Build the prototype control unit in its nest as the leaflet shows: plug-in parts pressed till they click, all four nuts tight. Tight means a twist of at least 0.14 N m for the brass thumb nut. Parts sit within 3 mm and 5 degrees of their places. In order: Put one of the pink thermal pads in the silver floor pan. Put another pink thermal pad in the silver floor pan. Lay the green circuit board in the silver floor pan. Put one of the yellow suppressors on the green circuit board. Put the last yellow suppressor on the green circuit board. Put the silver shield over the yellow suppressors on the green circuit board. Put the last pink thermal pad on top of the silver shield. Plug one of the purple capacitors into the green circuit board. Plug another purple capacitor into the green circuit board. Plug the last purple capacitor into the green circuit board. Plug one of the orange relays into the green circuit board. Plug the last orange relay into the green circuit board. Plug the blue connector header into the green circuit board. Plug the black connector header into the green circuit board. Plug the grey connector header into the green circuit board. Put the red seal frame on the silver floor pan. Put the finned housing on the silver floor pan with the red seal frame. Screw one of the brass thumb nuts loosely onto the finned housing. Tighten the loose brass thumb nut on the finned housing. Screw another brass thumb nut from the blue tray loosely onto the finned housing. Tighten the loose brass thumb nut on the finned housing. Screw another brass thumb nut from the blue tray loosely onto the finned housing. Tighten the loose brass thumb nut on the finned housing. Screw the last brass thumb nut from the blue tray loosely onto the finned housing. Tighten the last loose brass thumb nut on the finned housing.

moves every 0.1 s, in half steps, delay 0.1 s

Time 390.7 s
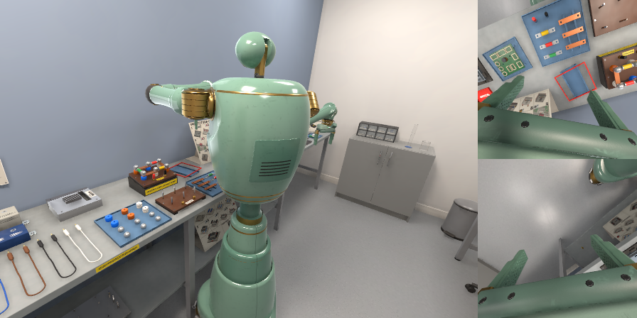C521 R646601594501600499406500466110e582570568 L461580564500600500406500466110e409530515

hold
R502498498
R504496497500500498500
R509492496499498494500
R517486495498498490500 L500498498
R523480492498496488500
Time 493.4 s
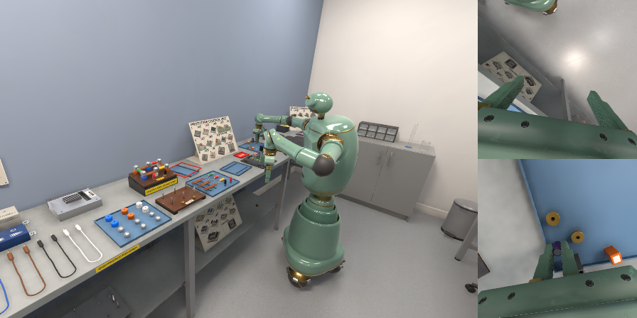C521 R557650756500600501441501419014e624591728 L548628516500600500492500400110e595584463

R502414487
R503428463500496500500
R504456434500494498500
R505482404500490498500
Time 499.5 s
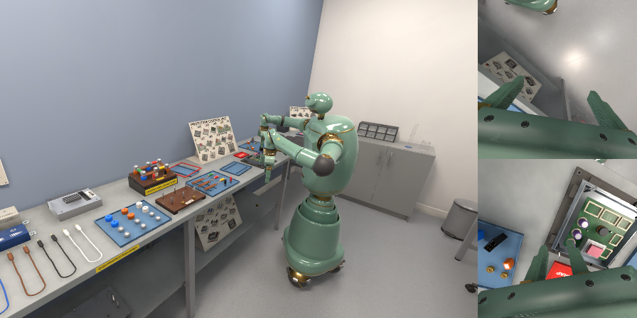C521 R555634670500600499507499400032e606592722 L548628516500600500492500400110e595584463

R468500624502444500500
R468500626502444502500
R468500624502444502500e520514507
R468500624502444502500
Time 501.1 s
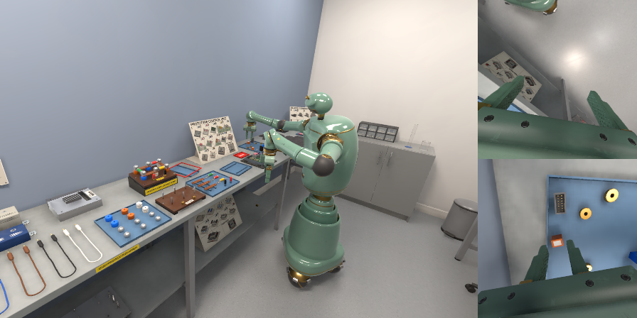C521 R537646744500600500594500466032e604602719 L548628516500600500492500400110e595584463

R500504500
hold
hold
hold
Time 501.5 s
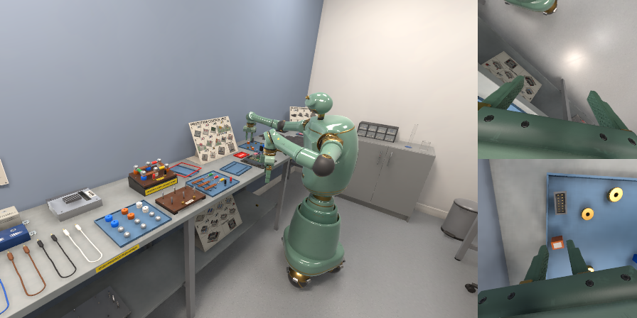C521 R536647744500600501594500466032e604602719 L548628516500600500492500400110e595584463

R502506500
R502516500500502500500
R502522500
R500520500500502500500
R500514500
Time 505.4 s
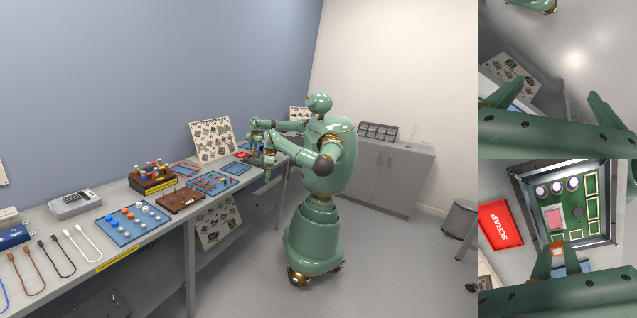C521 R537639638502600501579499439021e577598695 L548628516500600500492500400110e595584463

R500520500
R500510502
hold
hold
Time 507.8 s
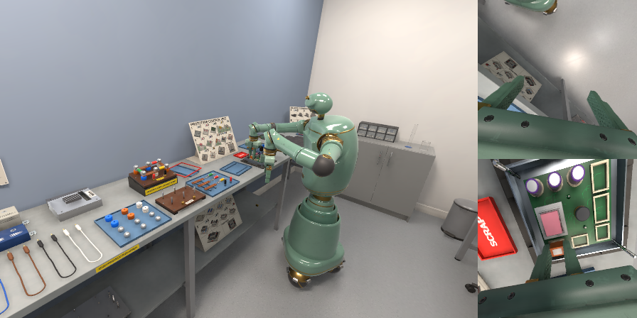C521 R537647638501600501578500438021e578603695 L548628516500600500492500400110e595584463

R502502500500500500506
hold
hold
R500496500
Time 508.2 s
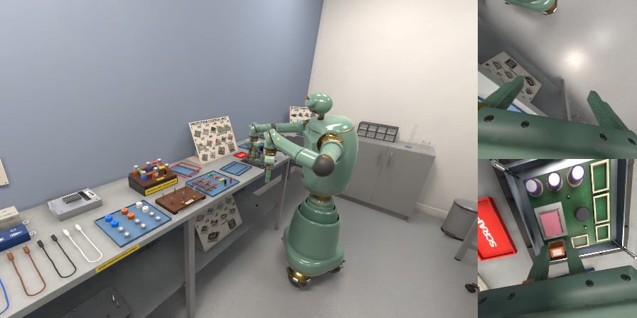C521 R537647638501600501578500438027e578603695 L548628516500600500492500400110e595584463

R500486500
R502470500
R503450504
R502438510502498500505e497460505
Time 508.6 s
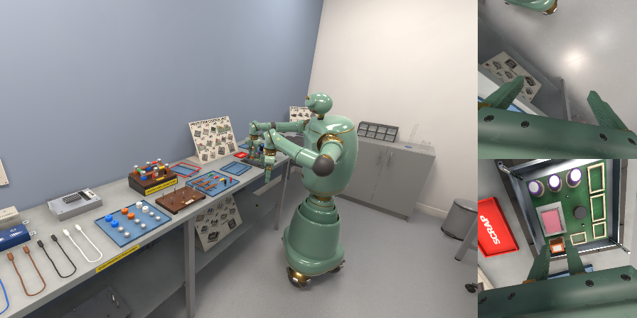C521 R537641638501600501578500438027e577599695 L548628516500600500492500400110e595584463

R503452528502494500500
R505472552500488500500
R509490584500482500500
R511498606500478500500
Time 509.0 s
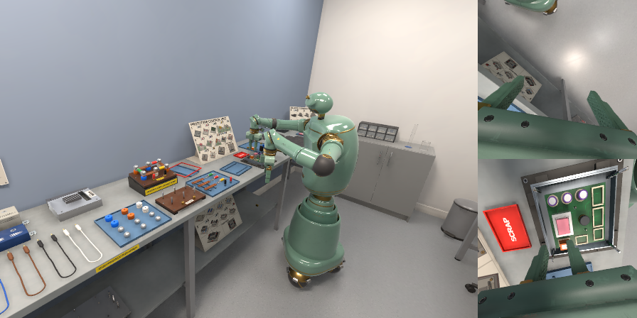C521 R538634649501600501583500445032e582595702 L548628516500600500492500400110e595584463

R511500618500478500500
R512498620500476500500e565514557
R512498622500476500500e566516551
R512500622500476500500
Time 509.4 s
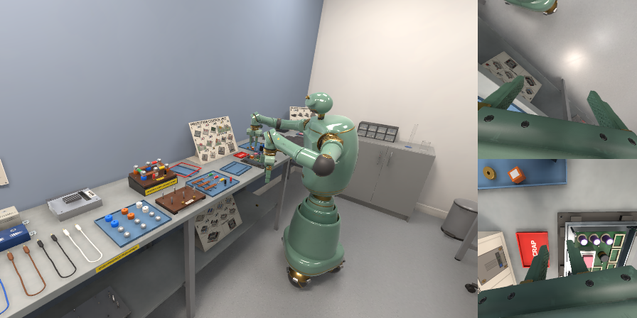C521 R541634674500600500592500460032e596598715 L548628516500600500492500400110e595584463

R512500622502476500500
R512502612502476500500
R510512590502480500500
R506524566500486502500
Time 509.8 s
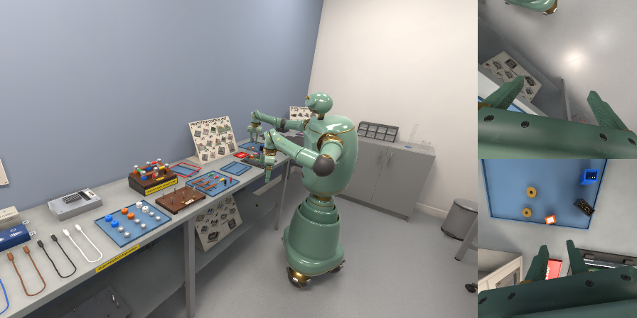C521 R543635698501600500597500477032e608599722 L548628516500600500492500400110e595584463

R503536538
R501542516502498500500
R500540502
R500532498
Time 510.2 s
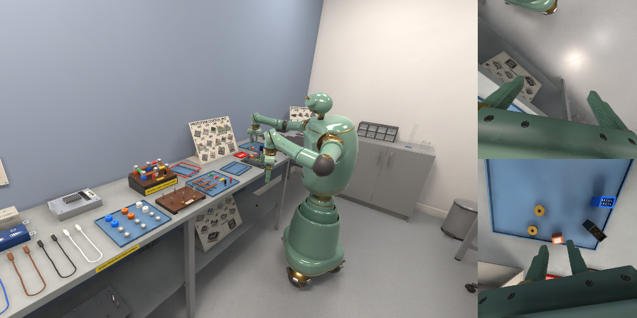C521 R543644703501600501598500480032e611603722 L548628516500600500492500400110e595584463

R500520500
R502510500
hold
hold
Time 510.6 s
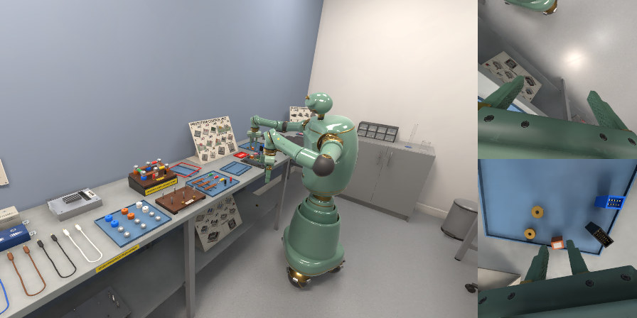C521 R544646703500600501598500480032e611604722 L548628516500600500492500400110e595584463

hold
R500508500498502500500
R500518500
R500524498498502500500
R500522498
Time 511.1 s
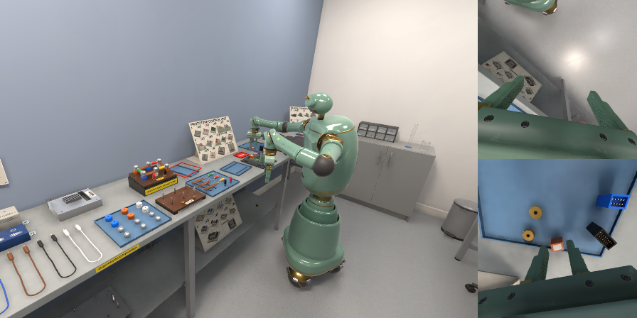C521 R543650703500600500598500479032e612605722 L548628516500600500492500400110e595584463

R502516500e504514497
R502508500
hold
hold
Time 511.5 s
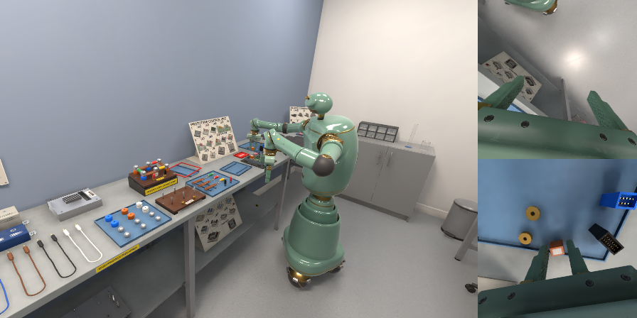C521 R543652702500600500598500478032e612607721 L548628516500600500492500400110e595584463

R500498500500502500468
hold
hold
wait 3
R502484502
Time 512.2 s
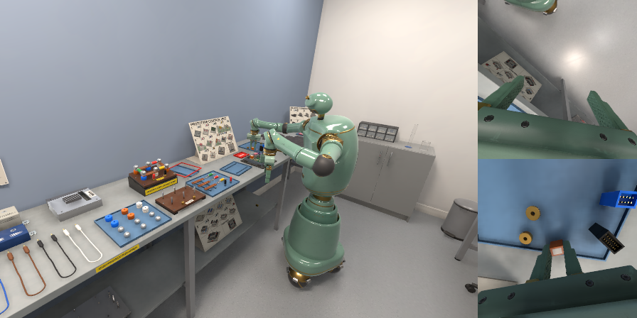C521 R543652702500600500597500478021e612607721 L548628516500600500492500400110e595584463

R502462500
R502434498
R502416489
R502428469500504500500
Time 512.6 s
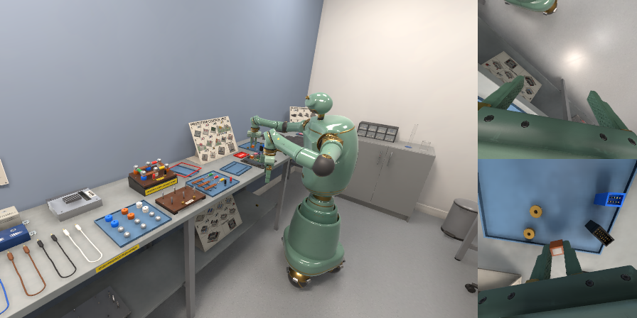C521 R543642702500600500597500477021e611601722 L548628516500600500492500400110e595584463

R502452445500510500500
R503478414500516498500
R505492391500518498500
R504498379500520500500
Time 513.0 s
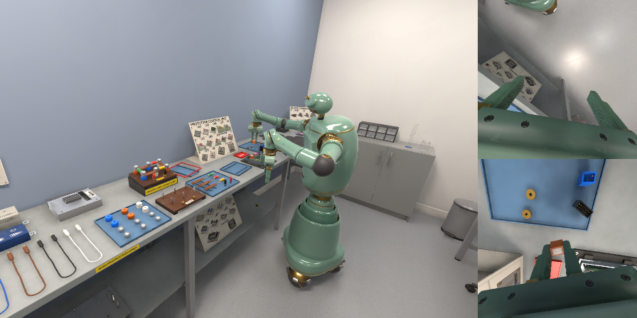C521 R544633688500600500595500469021e603597720 L548628516500600500492500400110e595584463

R504500375498522500500e442500462
R504500375498522500500e437500455
R506500375498522498500e433496447
R506498375498522498500
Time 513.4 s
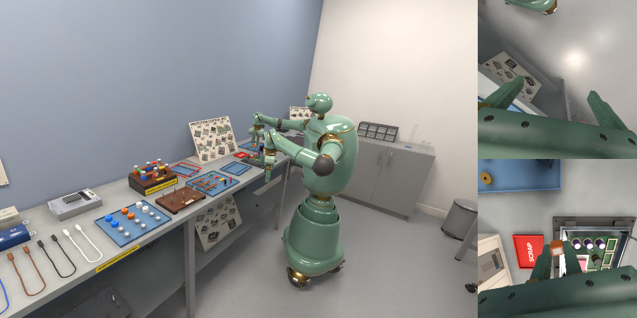C521 R544634661500600501589500454021e590596710 L548628516500600500492500400110e595584463

R504498377498522500500
R503504394498518500500
R502510412498514500500
R502520443498510500500e475518462
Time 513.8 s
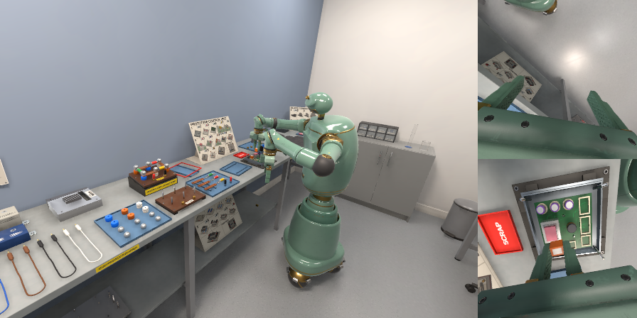C521 R545634637501600500581499442021e578594697 L548628516500600500492500400110e595584463

R501530471498506500500
R500534490
R500528498
R502518500
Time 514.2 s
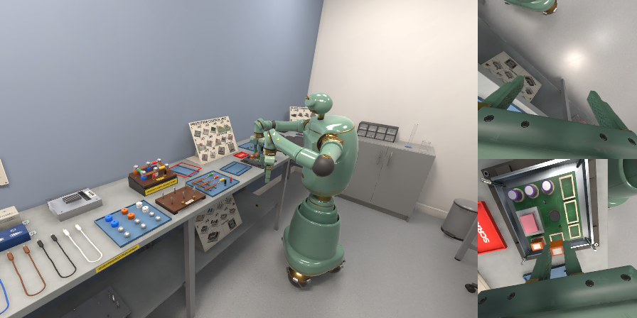C521 R545640631501600499579499439021e577599694 L548628516500600500492500400110e595584463

R502508502
R500502502
hold
hold
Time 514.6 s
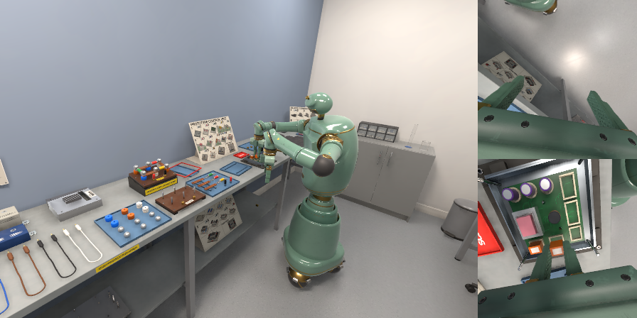C521 R545642631501600499579499439021e577600694 L548628516500600500492500400110e595584463

hold
R502502500
R500506500
R500512500
R500516500502502502500
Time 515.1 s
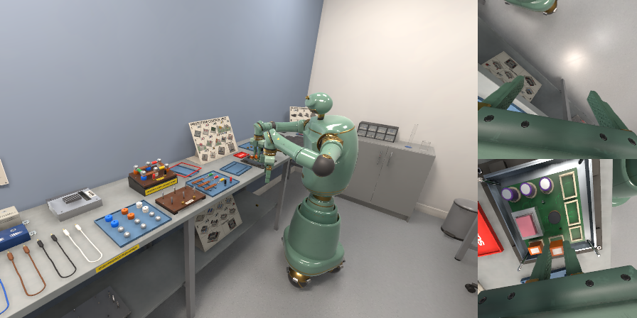C521 R545643631501600499579499439021e577602694 L548628516500600500492500400110e595584463

R500518500
R502518500
R502516500
R502512500
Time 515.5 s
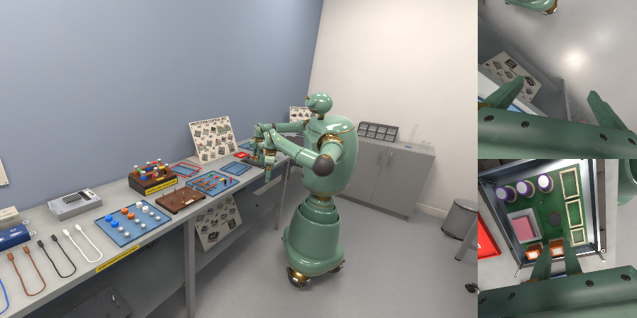C521 R545647631500600500578500438021e578604694 L548628516500600500492500400110e595584463

R500512500
hold
R500510500
R502506500
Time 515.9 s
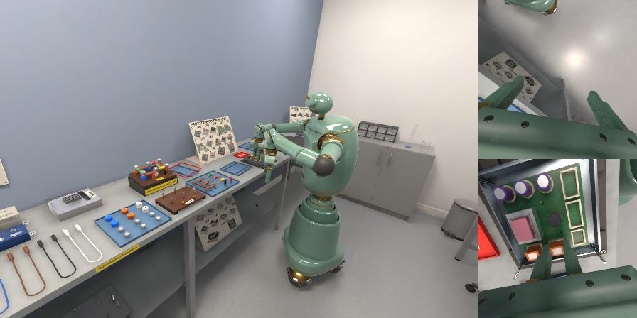C521 R545647631500600500578500438021e578604694 L548628516500600500492500400110e595584463

R502502500
R502498500
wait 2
R500500500
R500502500500500500514
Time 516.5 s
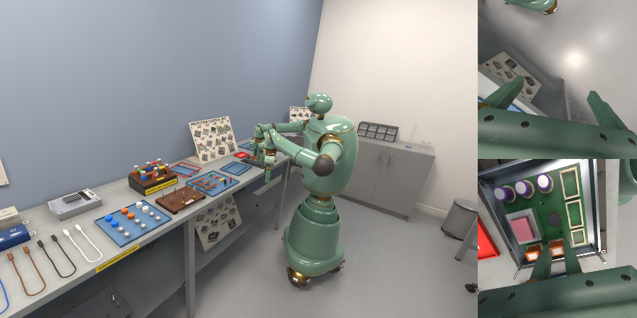C521 R545647631500600500578500438021e578603694 L548628516500600500492500400110e595584463

R500502500500500500506
R500498500
R502484500
R502468502
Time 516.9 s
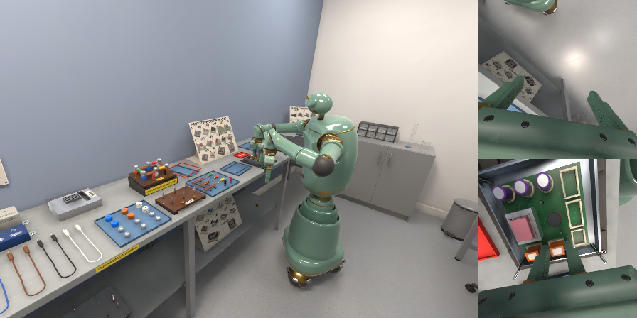C521 R545647631500600500578500438027e577603694 L548628516500600500492500400110e595584463

R503450504e494468503
R503440508500498500505e497460507
R509452527e510466523
R516472552500498500500e526482542
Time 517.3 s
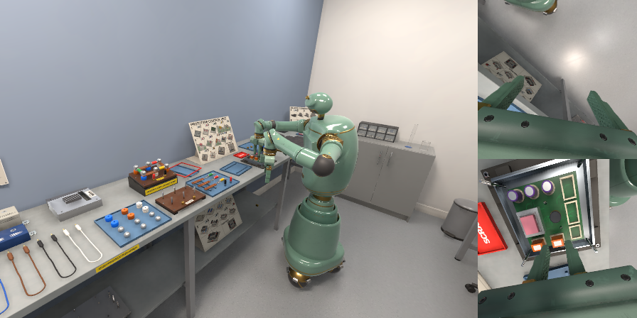C521 R545636632500600500579500439032e578595696 L548628516500600500492500400110e595584463

R525490581500496500500e548496562
R529496601500494500500e567502575
R533498612500494498500e581502579
R536500618502494498500e591502575
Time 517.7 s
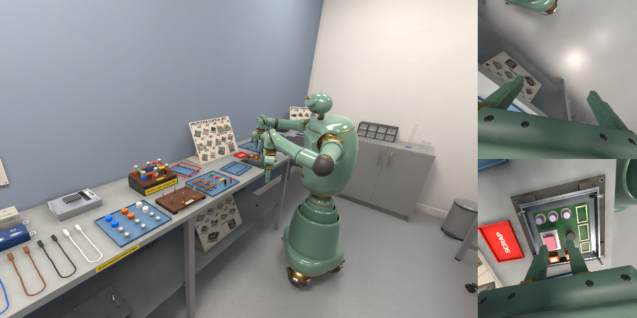C521 R550634651499600500581500441032e591595712 L548628516500600500492500400110e595584463

R536502619502494500500
R534502620502494500500
R534502620502494500500
R534500620500494498500
